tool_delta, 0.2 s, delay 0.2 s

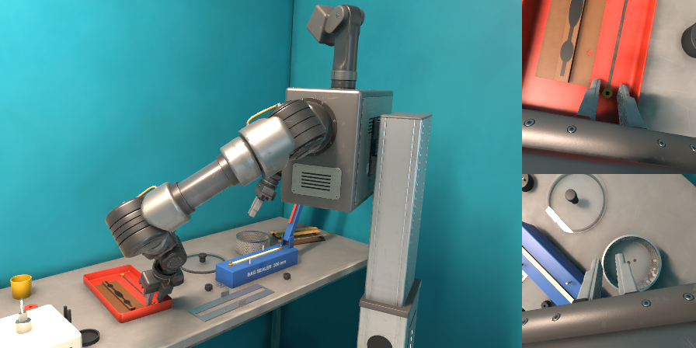R -15 487 1669, -44 89 -8, -18 0 98, 20. L -289 635 1239, -31 86 39, 78 0 62, 26. Base. Camera 656, 1 20 98, 100 -4 0

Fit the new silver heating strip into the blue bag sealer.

R481519505501497497500 L510500484500500500500 B500500500
